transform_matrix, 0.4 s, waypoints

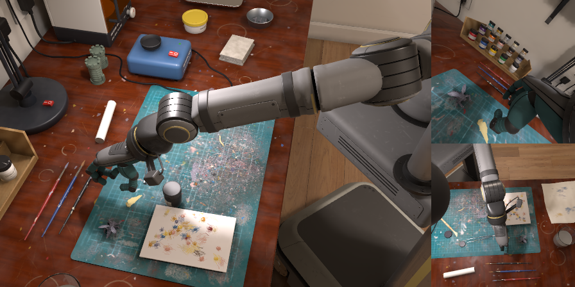R 225 635 37, -5 19 -98, 73 68 10, 15, tips 14 20 90, 14 58 91, 5 37 62. Camera -256 713 699, 54 -34 -77, -53 -85 0
matrix: -0.685 0.727 -0.047 0.225 0.709 0.680 0.188 0.635 0.168 0.095 -0.981 0.037; gripper: 0.015; thumb: 0.014 0.020 0.090; index: 0.014 0.058 0.091; middle: 0.005 0.037 0.062

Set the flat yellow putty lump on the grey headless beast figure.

matrix: -0.931 0.351 -0.101 0.223 0.339 0.933 0.125 0.643 0.138 0.082 -0.987 0.047
